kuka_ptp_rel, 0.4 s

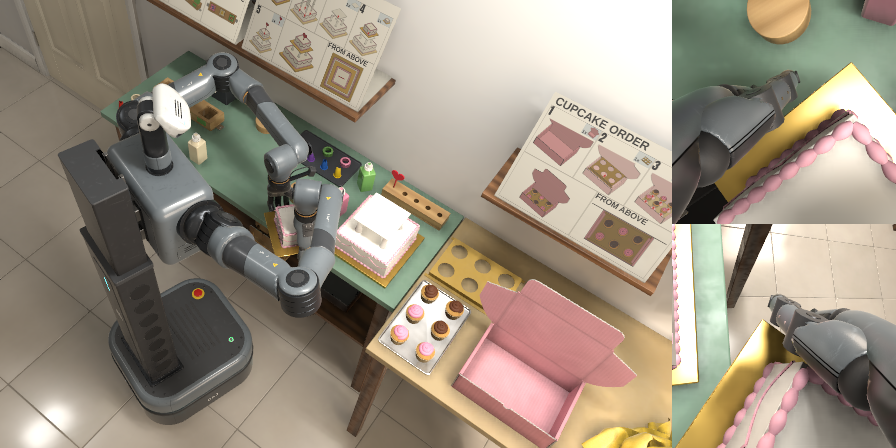R joints 51 104 -52 134 -83 87 -21, 356 -249 112, 19 43 -88, -36 -81 -47, 0, tips 67 95 79, 27 81 105, 6 85 111, -16 79 106. L joints 96 27 -81 100 -81 79 -23, 341 -161 121, -26 -60 -76, -31 -70 65, 0, tips 67 -95 79, 27 -81 104, 6 -85 111, -16 -79 106. Torso joints 572. Base. Camera -326 -1017 1632, 42 41 -81, 79 -61 10

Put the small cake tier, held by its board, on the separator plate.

R: PTP_REL {A1 -0.03, A2 0.18, A3 0.02, A4 0.09, A5 0.08, A6 -0.07, A7 -0.06}
SET_base({forward 0.0, left 0.0, turn_left -2.75})
